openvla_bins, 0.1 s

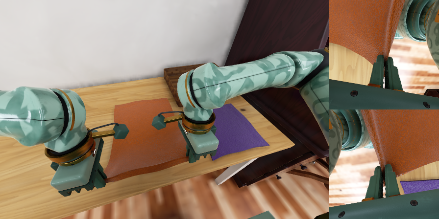R 76 133 336, 4 82 57, -23 -55 80, 6. L -160 177 295, 5 82 58, 23 55 -80, 5. Base. Head -14 46. Camera 1238, 0 -70 -72

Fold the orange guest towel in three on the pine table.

128 127 127 128 128 128 16 128 127 127 127 128 127 10 128 128 128 128 128
